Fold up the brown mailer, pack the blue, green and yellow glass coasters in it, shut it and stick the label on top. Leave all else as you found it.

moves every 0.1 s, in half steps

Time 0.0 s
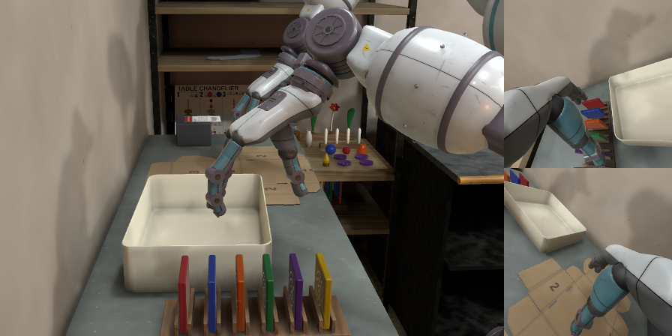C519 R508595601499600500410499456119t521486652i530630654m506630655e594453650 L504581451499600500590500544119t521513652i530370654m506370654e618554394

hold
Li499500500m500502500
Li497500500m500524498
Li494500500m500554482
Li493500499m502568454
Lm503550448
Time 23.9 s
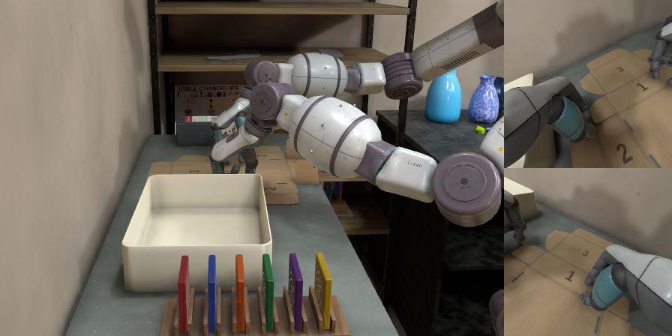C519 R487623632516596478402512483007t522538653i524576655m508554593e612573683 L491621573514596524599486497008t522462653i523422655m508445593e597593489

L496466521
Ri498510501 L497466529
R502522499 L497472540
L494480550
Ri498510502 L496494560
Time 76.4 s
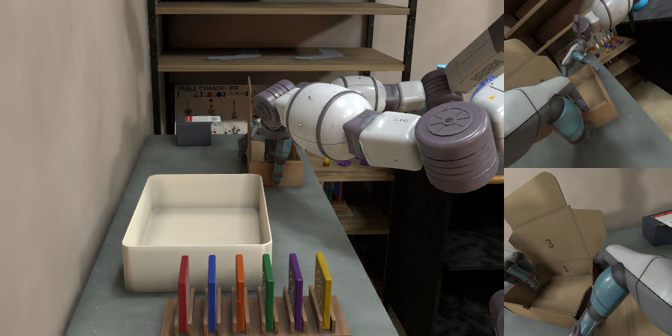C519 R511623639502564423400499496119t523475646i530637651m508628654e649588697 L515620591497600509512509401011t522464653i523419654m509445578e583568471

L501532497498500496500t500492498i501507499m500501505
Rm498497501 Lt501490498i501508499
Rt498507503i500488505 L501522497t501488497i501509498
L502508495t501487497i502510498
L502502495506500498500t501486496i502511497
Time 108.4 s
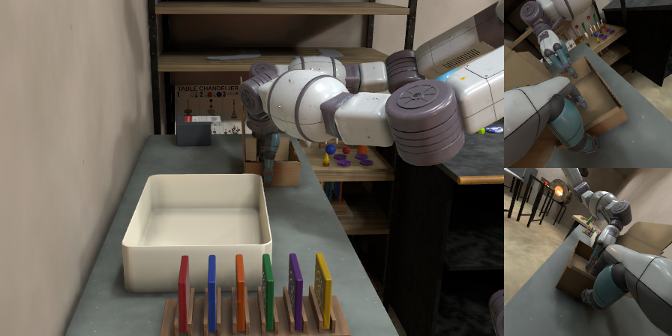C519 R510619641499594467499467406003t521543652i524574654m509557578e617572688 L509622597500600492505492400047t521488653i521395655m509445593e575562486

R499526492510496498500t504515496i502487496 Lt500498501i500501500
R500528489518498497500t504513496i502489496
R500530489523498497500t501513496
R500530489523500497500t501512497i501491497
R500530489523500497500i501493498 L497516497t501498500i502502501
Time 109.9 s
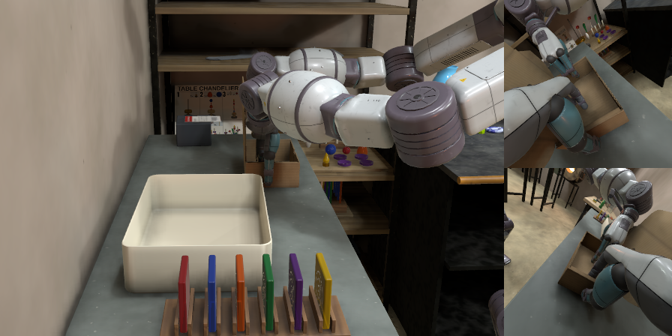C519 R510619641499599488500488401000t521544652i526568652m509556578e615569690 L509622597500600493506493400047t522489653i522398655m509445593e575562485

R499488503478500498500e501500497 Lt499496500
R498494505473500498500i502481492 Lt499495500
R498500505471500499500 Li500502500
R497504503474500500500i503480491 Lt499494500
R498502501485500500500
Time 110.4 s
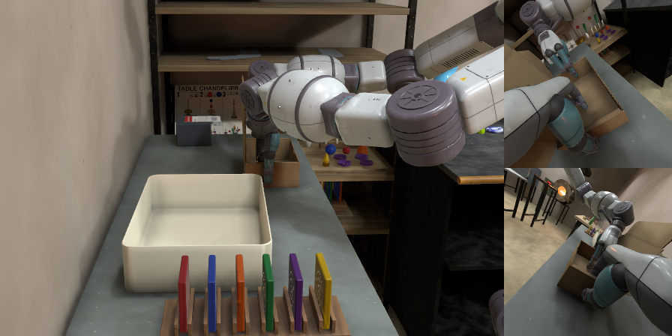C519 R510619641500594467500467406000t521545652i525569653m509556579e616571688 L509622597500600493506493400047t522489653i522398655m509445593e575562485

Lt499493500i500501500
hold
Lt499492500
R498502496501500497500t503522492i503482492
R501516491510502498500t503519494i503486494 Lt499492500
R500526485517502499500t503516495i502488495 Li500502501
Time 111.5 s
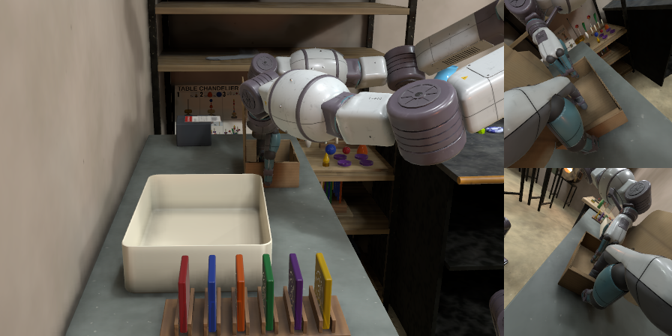C519 R511620640499599490498490401000t520544652i525568652m509556577e616569690 L509622596500600492506492400046t520488653i521397655m509445593e575561486

R500530494514498497500t502509498i501497499m500500501 Lt501491500
R500530494t500502500i500499500m500500501
R500530496503500497500t500499500i500501500m500500501
Lt502492500
R500516500t501503499i500501500
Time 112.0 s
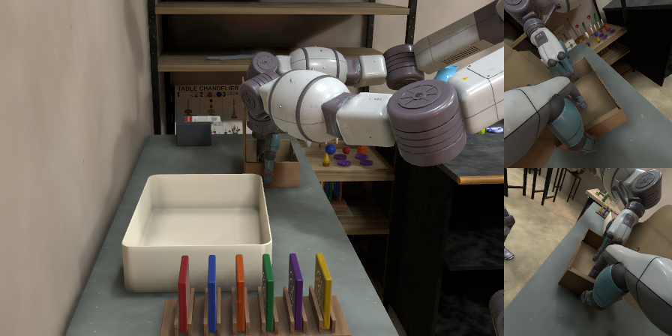C519 R511621639499600496499496400003t520539653i525568652m509556574e615568690 L510622596500600492506492400046t520487653i521396655m509445593e575562486

R501486502497500497500t501503499 Lt503492500
R499464503493500499500t501501499i499503500 Li502503501
R496466502t501496499i498508501m500500503 Lt503492500
Rt501492500i498512502m500499505e498488505
Rt501491500i498511502m500498510
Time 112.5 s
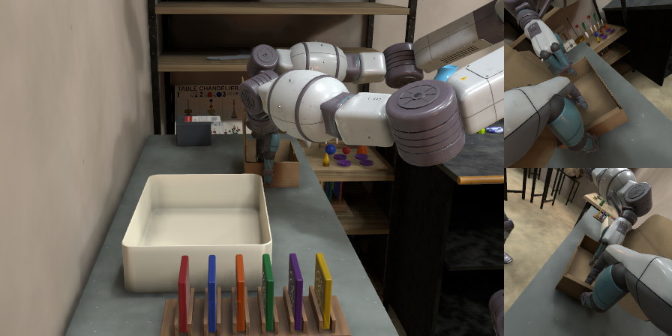C519 R511615639500600493499493400010t520536652i524576653m509556579e615566691 L509622596500600492506492400046t522487653i522396655m509445593e575562486

Rt501495501m500499506 Li500503500
R499498503i499504501m499500509 L501510502t503497500i500499500
R501476502t500501501m499500506 L503486501t503501500i500494499
R501450502t500501500m499500506 L505454502t503506500i500490499
R500430506499502498500 L504416500t500514500i500487499
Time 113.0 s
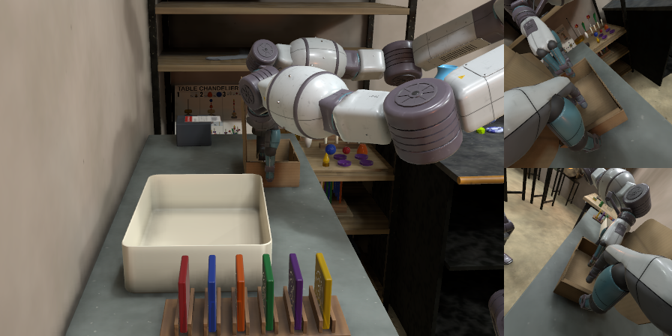C519 R511609640500600493499493400017t521531653i523584655m508554591e615564693 L509618596500600491505491401049t525488653i522391654m509445593e574560485

R503430512498506494500m500500502 L511404491497500499500t497514500
R501454523495516487500 L523412471e494460459
R497478536492524481500 L532426452e503466438
R496488543492526480500 L534436434501500497500t499502500e515476425
R496486543492526481500 L529446423503500497500e523482419
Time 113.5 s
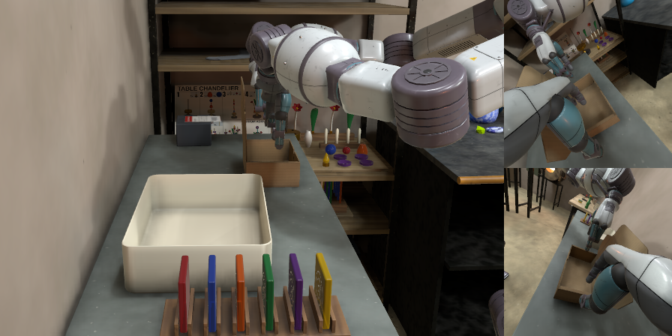C519 R511597647510599488482490402017t521532653i523584655m508554593e614560696 L516594587500599490505490401068t522502653i522382654m509445593e574550472

R498486542494526481500 L517458409
R499488544494526481500 L505476401501500497500
R497486545492528481500 L488490397502498499500
R495486545492528481500 L477502397
R497488545494526481500 L474508398501500497500e532492441
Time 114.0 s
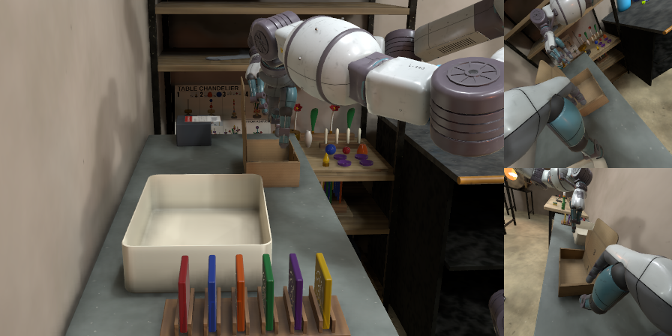C519 R511592658523595477456489411017t521532653i523584655m508554593e616557699 L516588561499600492506492401068t522503653i522382654m509445593e582547452

R498488542495524483500 L474506398501500497500e532488446
R499490535494522485500 L475504398502500499500e533490450
R500492526495516489500 L475504398502500499500e533492454
L476506400e530494457
R499502503 L474506398502498499500e527492461
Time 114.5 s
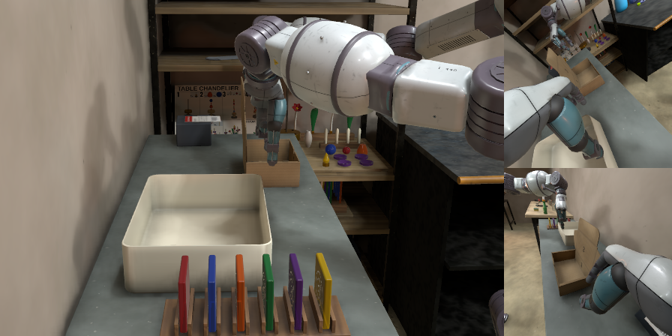C519 R510589666529590468441491420017t521532653i523584655m508554593e617555701 L509588533500600494506494400068t522503653i522382654m509445593e591545438

L474504398
R498500501500500500500 L474502398
L476504400500500500500
L476504400502500499500
L474504400e515486479
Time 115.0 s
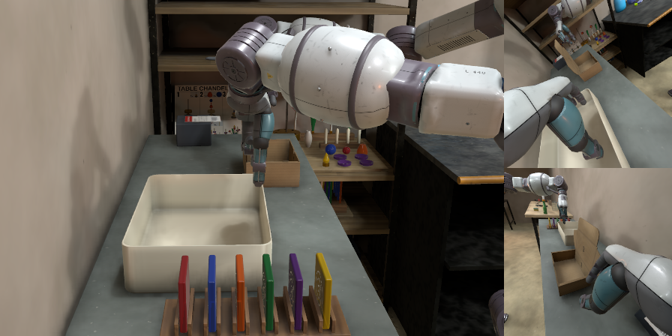C519 R510589666529590468441491420017t521532653i523584655m508554593e617555701 L502589505500600496507496400068t522503653i522382654m509445593e598543430

R500502500 L474504400
L474504400500500500500
L475504398
L475504398500498500500
L474502400500498500500e498486496
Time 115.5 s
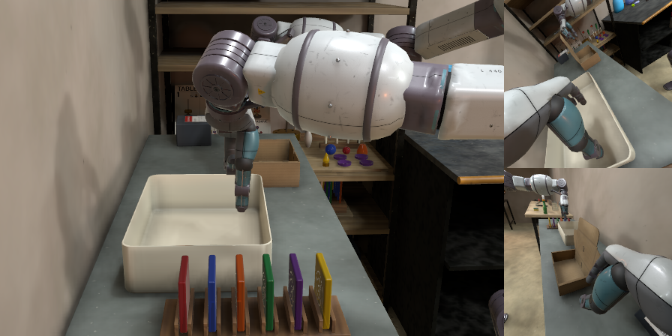C519 R510589666529590469441491420017t521532653i523584655m508554593e617555701 L495590478500600498507498400068t522503653i522382654m509445593e600540427

L474502400500500500500e492482501
L474502400500500500500e488484507
L474502400500498500500e482486514
L474504400500498500500e474484521
L474508400500500500500e465480531
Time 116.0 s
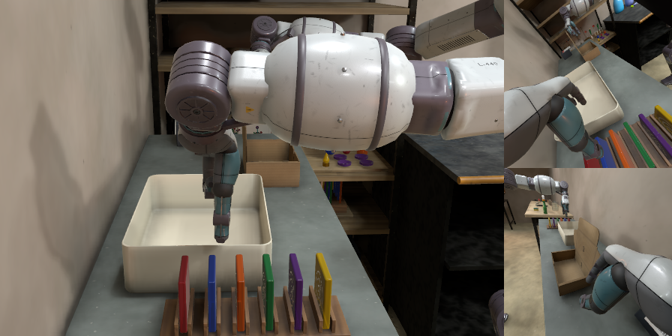C519 R510589666529590469441491420017t521532653i523584655m508554593e617555701 L488590450500600500508500400068t522503653i522382654m509445593e596536430

L478516414
L486524450498500501500
L493524483
hold
hold
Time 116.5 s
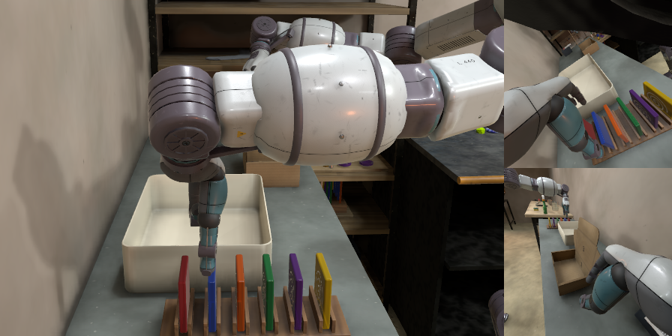C519 R510589666530590469441491420017t521532653i523584655m508554593e617555701 L485595438500600501508501400068t522503653i522382654m509445593e589535436

hold
hold
hold
L500502500
R502502499 L500500500
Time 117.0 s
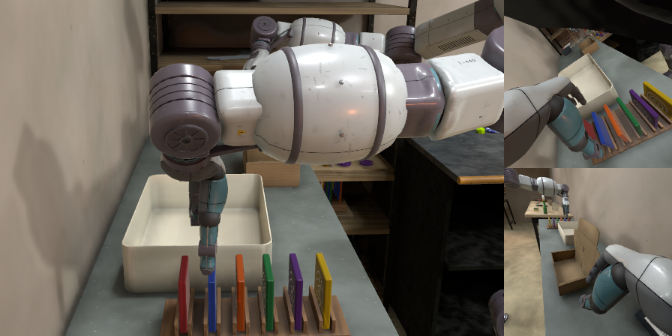C519 R510589666529590468441491420017t521532653i523584655m508554593e617555701 L485595438500600500508500400068t522503653i522382654m509445593e590535436

hold
hold
hold
L501518502500502500500t500499500
L503536501500504500500i500505501
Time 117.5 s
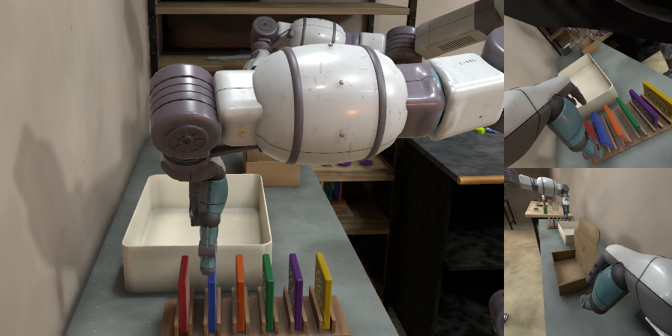C519 R511589666529590468441491420017t521532653i523584655m508554593e617555701 L485596438500600500507500400068t522502653i522382654m509445593e589535436

L503550501500504500500t500496500i500508501
L502550499t500493500i500511501
L500538500t500490500i500511500
L500524500t500501500i500503500
Li499498500
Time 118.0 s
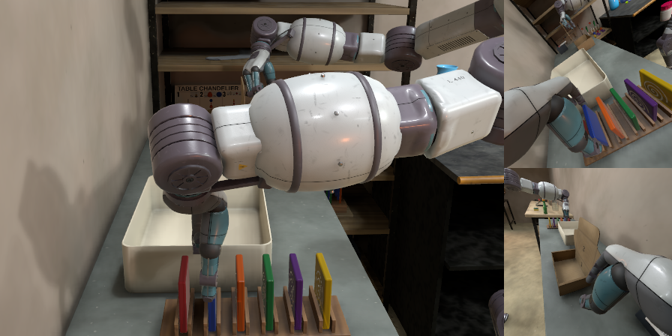C519 R510589666529590469441491420017t521532653i523584655m508554593e617555701 L486607438500600500506500400056t522497653i522394655m509445593e588539439

L500506500t500492500i500506500m500500498
Lt500480500i501516499m500501496
Lt501473499i502524498
Lm500500496
L500496500t501474499i502525498m500500496
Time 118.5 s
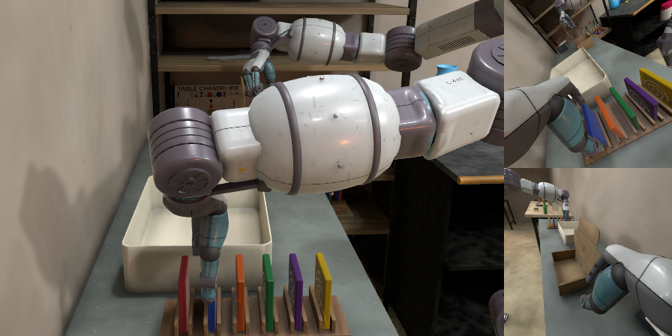C519 R510589666529590469441491420017t521532653i523584655m508554593e617555701 L486607438500600500506500400053t522494653i521395655m509446589e588539440

L500488500m500500496
L500478500m500500496
L502460499m500500496
L501444502
L501430502m500500496e507470480
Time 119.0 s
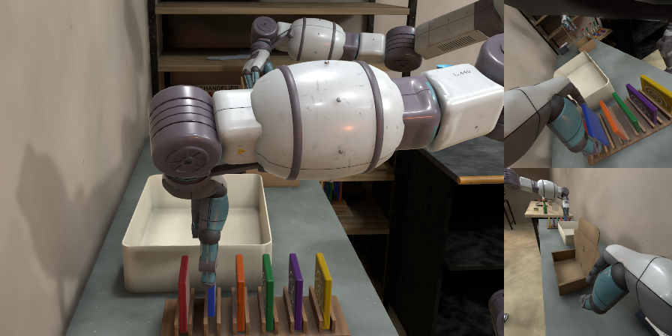C519 R510589666529590468441491420017t521532653i523584655m508554593e617555701 L486599438500600500506500400053t521494653i521395655m509446583e589537437

L502430499
L500454500
L500486500m500499498
hold
hold
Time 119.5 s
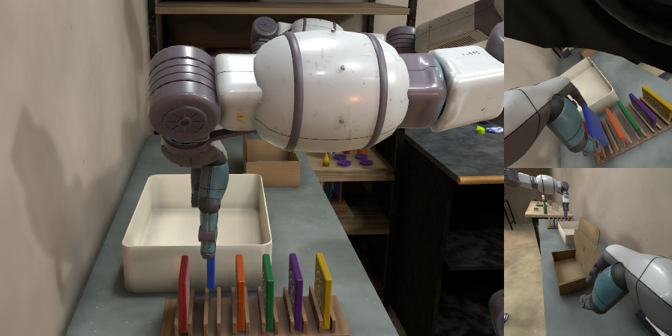C519 R510590666530590468441491420017t521532653i523584655m508554593e617555701 L486590438500600500506500400054t521494653i521395655m509445579e590533435

hold
hold
L503498501
hold
hold
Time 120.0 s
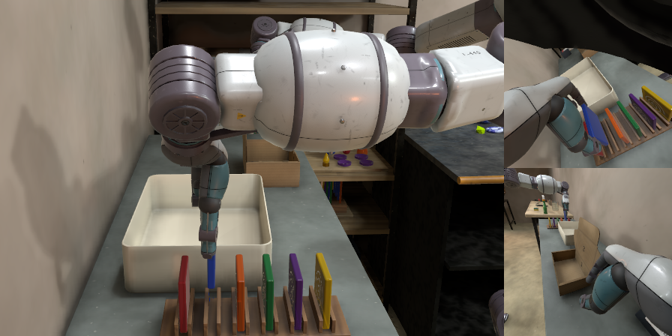C519 R510589666529590468441491420017t521532653i523584655m508554593e617555701 L486590438500600500506500400054t521494653i521395655m509445579e590533434

L500498500
hold
hold
L502472499499500503500
L503448503499500507500
L508434520500500511500
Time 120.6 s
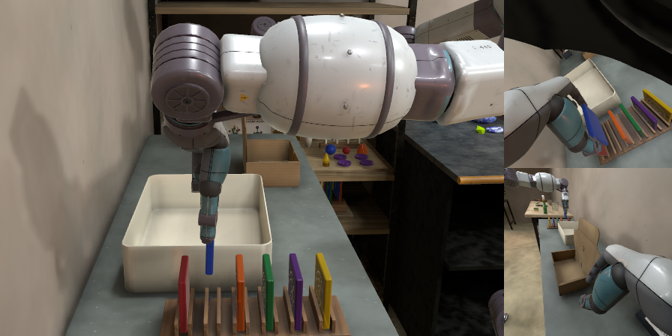C519 R510589666529590468441491420017t521532653i523584655m508554593e617555701 L486582439496600499506499400054t521494653i521395655m509445579e593531431

L516440543500498511500
L524462570501498513500e552504448
L530488589501500513500
L532502599501500513500
L531504602501500513500
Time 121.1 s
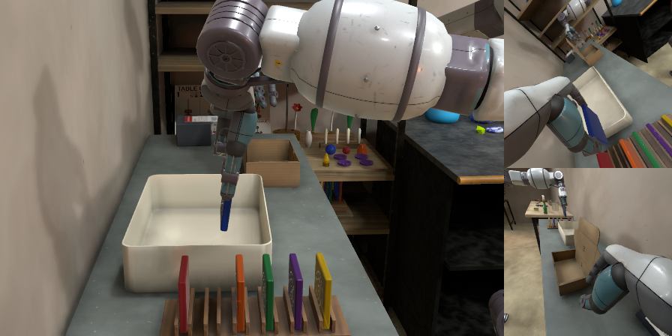C519 R510589666530590468441491420017t521532653i523584655m508554593e617555701 L493576460485599497507498400054t521494653i521395655m509445579e606533419

L532502599501500513500e532510478
L532502599503500512500e525506483
L532500599503500512500e521508487
L532504599500500511500e514510492
L530502600501500513500e509510496
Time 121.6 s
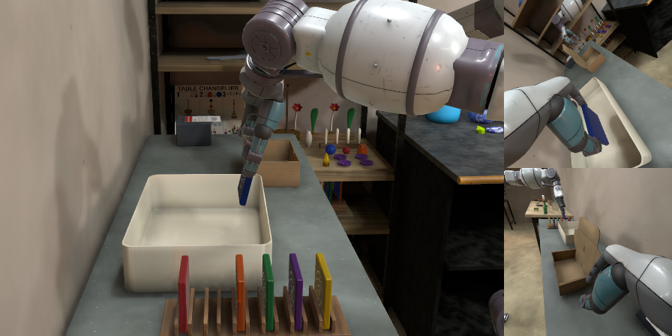C519 R511590666530590468441491420017t521532653i523584655m508554593e617555701 L501576487474596496508498400054t521494653i521395655m509445579e612536415

L530502600503500512500e506510500
L532502599503500512500e499510503
L532502599501500513500e494512507
L532502599501500513500e489514511
L529498598501500513500e485512517
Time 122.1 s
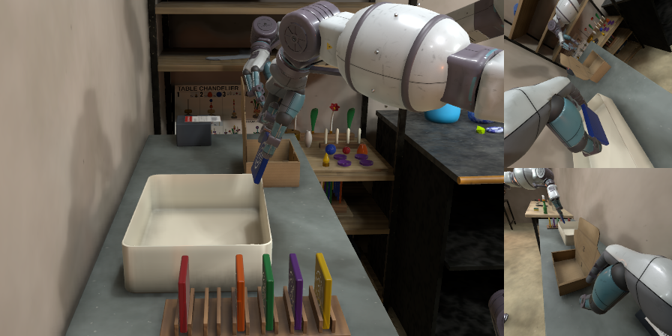C519 R510589666529590468441491420017t521532653i523584655m508554593e617555701 L508577514463593496509499400054t522494653i521395655m509445579e611539417

L531502597500500511500e480516521
L532500599499500513500e478518524
L532504599499500513500e473522528
L531500597501500513500
L531500597501500513500
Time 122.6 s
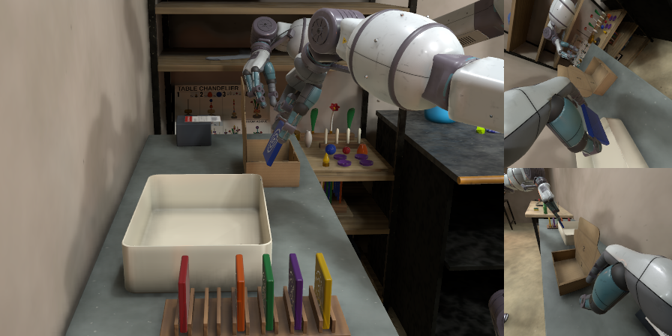C519 R510589666530590469441491420017t521532653i523584655m508554593e617555701 L516577541452588495509499400054t522495653i521395655m509445579e604544424

L529502598499500513500
L526506600498500512500
L521510599500500511500
L515514600501500513500
L509518600499500513500
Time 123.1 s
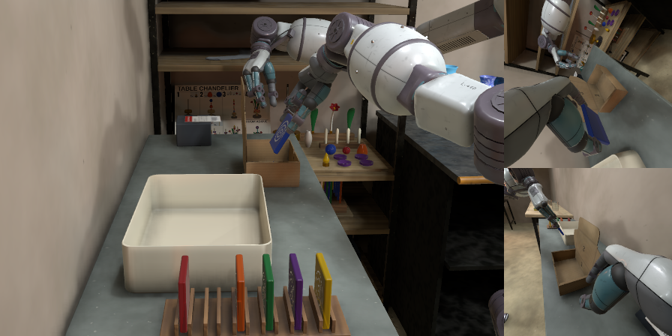C519 R510589666530590469441491420017t521532653i523584655m508554593e617555701 L521580568443582494510499400054t522494653i521395655m509445579e594554440

L504522600499500513500e463536578
L502526599499500513500
L496530597499500513500
L491538594499500513500
L486540592500500515500
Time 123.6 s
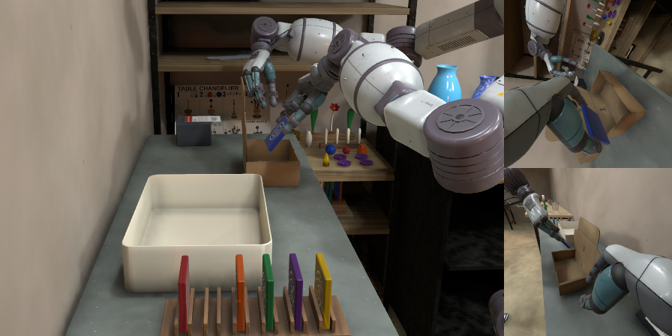C519 R510589666530590469441491420017t521532653i523584655m508554593e617555701 L520588594434575492511499401054t522494653i521395655m509445579e585565463

L486542592500500515500
L485542590499500513500
L485548586499500513500
L483564565500500511500e505534559
L484580539
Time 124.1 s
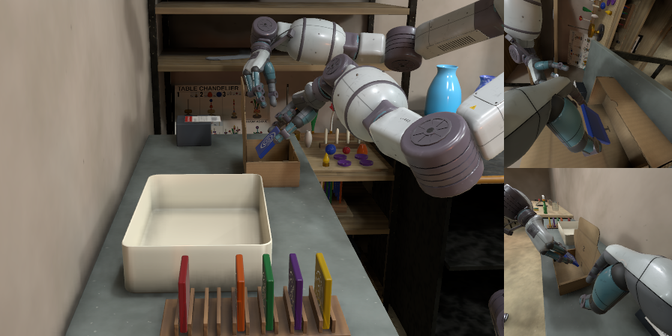C519 R510590666530590469441491420017t521532653i523584655m508554593e617555701 L515602616427568491512500401054t522494653i521395655m509445579e584575485

L486580514499502503500
L492566501500502500500t499475499i503525498m500499500
L498544496503500486500
L505526496503500471500
L504518498505500464500
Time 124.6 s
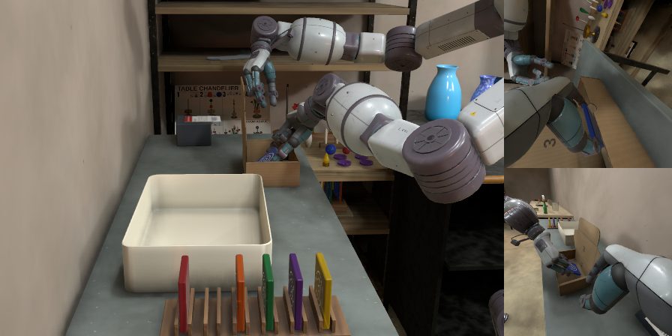C519 R511589666529590469441491420017t521532653i523584655m508554593e617555701 L515615617436577493511500401054t520495653i521396655m509444579e585579488

L501524497503500460500
L498526496503500460500t502474499
L492522497503500460500t501481500i502519499
L492522497505500459500t501494500i501506500
L493518499504500462500t500501500i500499500
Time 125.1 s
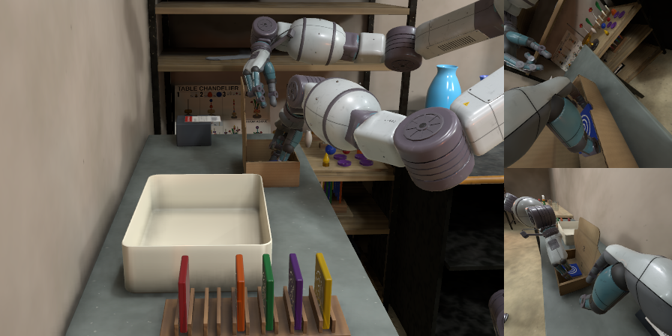C519 R510589666529590469441491420017t521532653i523584655m508554593e617555701 L515622617468595497511500401055t520495653i522395655m509444579e581574490

L495510498501500476500
L496502500t500501500i500499500e493490503
hold
Lt500502500i500497500
Lt500507500i500491500m500501504
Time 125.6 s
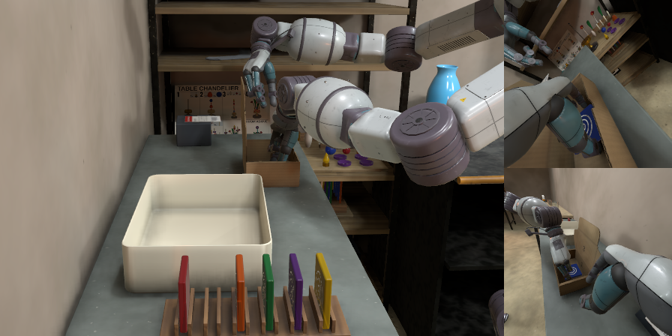C519 R511589666529590469441491420017t521532653i523584655m508554593e617555701 L515623617474597497511500401060t520498653i521392655m509444579e580573492

Lt501508500i500487500m500502509
Lt501505500i500491500m500502509
Lt501500500i500497500m500501509
Lt500498500m500500506
L499500498t500498500
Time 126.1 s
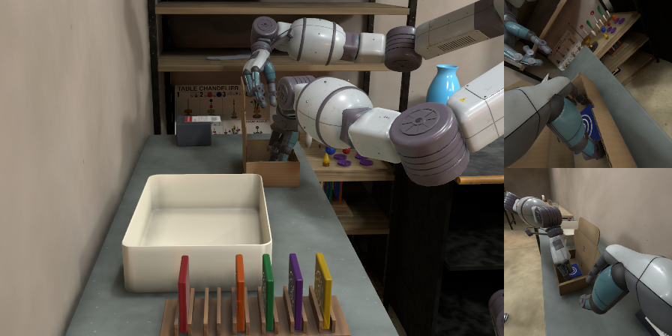C519 R510589666529590468441491420017t521532653i523584655m508554593e617555701 L515623617474597497511500401068t521503653i521382655m509446591e580573492

hold
Lm500500501
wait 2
L500474500
L500446500
L497418499
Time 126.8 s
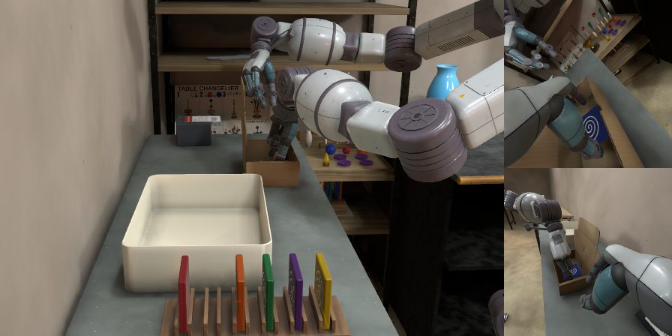C519 R510589666529590468441491420017t521532653i523584655m508554593e617555701 L515615617474596497511500401068t521502653i521382655m509446593e579571491

L501408491
L506416463500500496500
R500500500 L509432433500500494500
L512448413501500493500e508472423
L513456406501502491500
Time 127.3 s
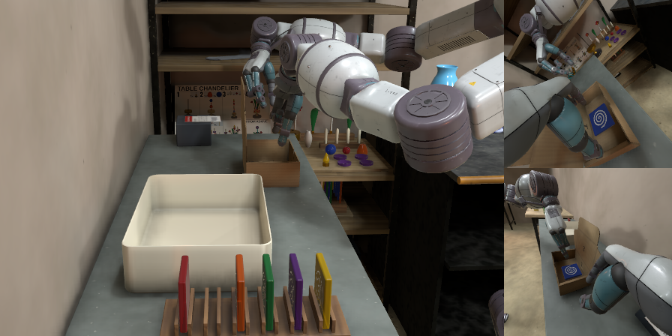C519 R510589666529590468441491420017t521532653i523584655m508554593e617555701 L517596602477597498511500401068t521502653i521382655m509446593e577562479

L514460401501502491500
L514468403501500491500
L509472401501500491500
L503478397498502490500
L495488394500500489500
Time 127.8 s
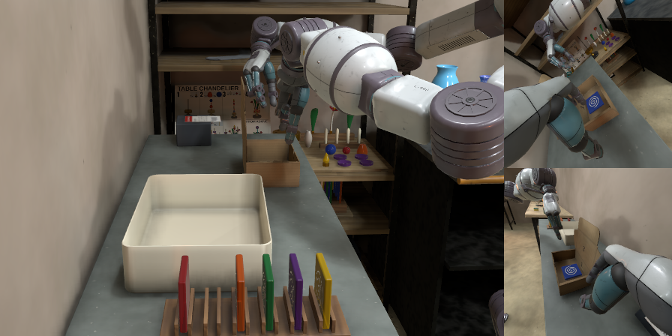C519 R511589666529590468441491420017t521532653i523584655m508554593e617555701 L520588575484599498509500400068t521502653i521382655m509446593e584557458

L489498394501500491500
L486504393501500491500e532482435
L485502396499500492500
L485502396499502492500
L486504398501502491500
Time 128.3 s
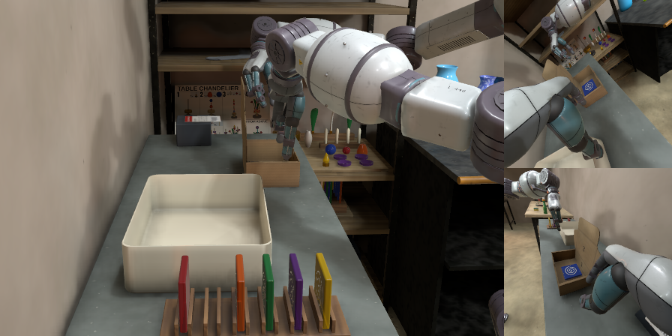C519 R510589666529590468441491420017t521532653i523584655m508554593e617555701 L517588546491600499508500400068t521502653i521382655m509446593e593554440

L485502396501500491500
L485502396499500492500
L485504396499500492500e527480461
L486504398499500492500e526478463
L486502398499500492500e524482469
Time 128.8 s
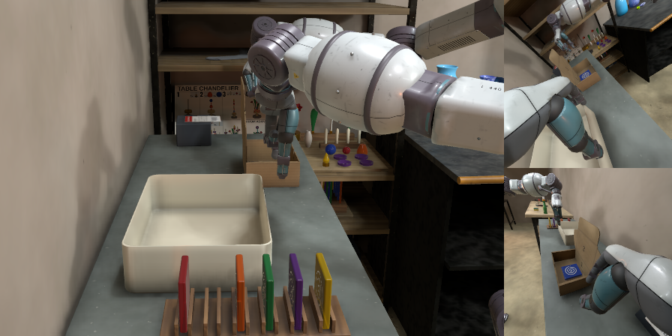C519 R510589666529590468441491420017t521532653i523584655m508554593e617555701 L514589518498600500508500400068t521502653i521382655m509446593e602549429

L486502398499502492500e522484474
L485504396500502494500e519486477
L484502397500500494500e516486481
L485504396499500492500e513486484
L486502398499500492500e508486488
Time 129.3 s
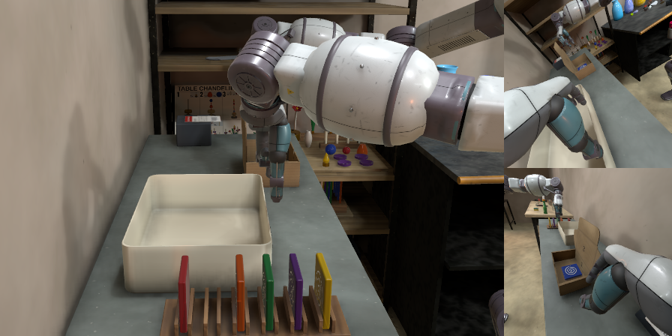C519 R510589666529590468441491420017t521532653i523584655m508554593e617555701 L510589489505600500507500400068t521502653i521382655m509446593e607546423

L486502398499500492500e504486490
L486504398499502492500e500486494
L486504398499502492500e495486498
L486502398500500494500e492486501
L486502398499500492500e486486508
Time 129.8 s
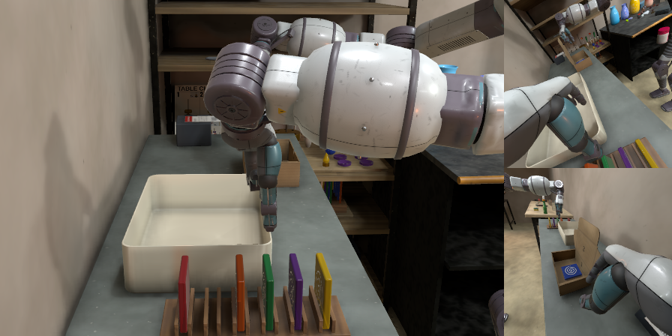C519 R510589666529590469441491420017t521532653i523584655m508554593e617555701 L507590461512599502507501400068t521502653i521382655m509446593e607542421

L486502398499502492500e477486514
L485510400497502493500e473486518
L485516407497500493500e468486522
L491520441
L495522478
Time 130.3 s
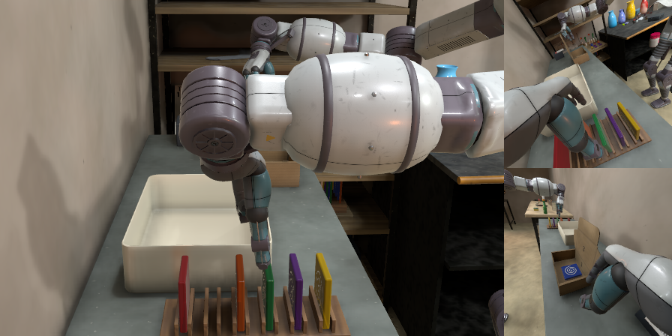C519 R510589666529590469441491420017t521532653i523584655m508554593e617555701 L504594439518598502506501400068t521502653i521382655m509446593e601539425

L498516496
hold
hold
hold
L509518501
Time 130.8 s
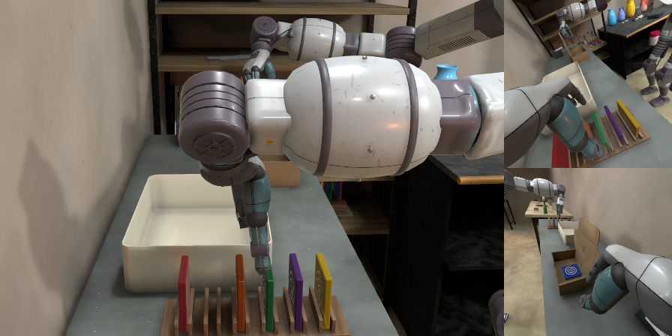C519 R510589666529590468441491420017t521532653i523584655m508554593e617555701 L504595439517598501506500400068t521502653i521382655m509446593e600540426

L518534501t500496500i500502500
L515546500t500489501i500510501m500500497
L504546500t500498500i500501500m500500501
L500540500t500497500i500502500m500500501
L499526503t500503499i500503499
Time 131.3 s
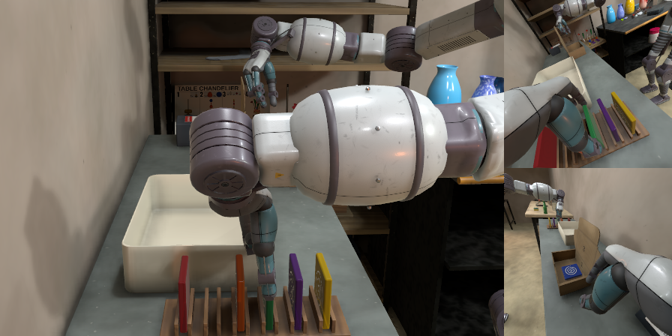C519 R510589666529590469441491420017t521532653i523584655m508554593e617555701 L507606439517598501506500400060t521497654i521386655m509446593e603544426

Li500508499
L500502500t500502500i500509500
Lt500490500i500504500m500500499
Lt501478500i501513500m500500496
Lt501470499i502521499
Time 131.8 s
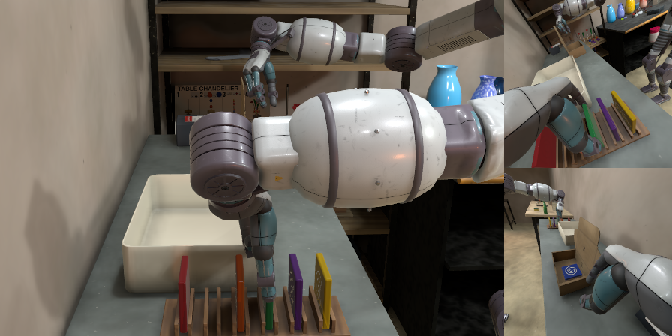C519 R511589666529590469441491420017t521532653i523584655m508554593e617555701 L507607439517598501506500400053t521494653i521394655m509446591e603545426

Lt501474499i502522499m500500496
L501492502t501474498i502524498m500500496
L501480502m500500496
L500460500m500500496
L500442500m500500496
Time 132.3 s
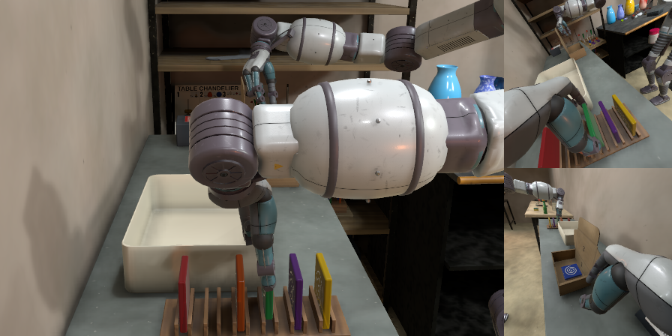C519 R510589666529590468441491420017t521532653i523584655m508554593e617555701 L507601439517598501506500400052t521493653i521394655m509446585e603543425

L500428500e502470488
L500428500m500500496e500468489
L500454500
hold
Lm500499498
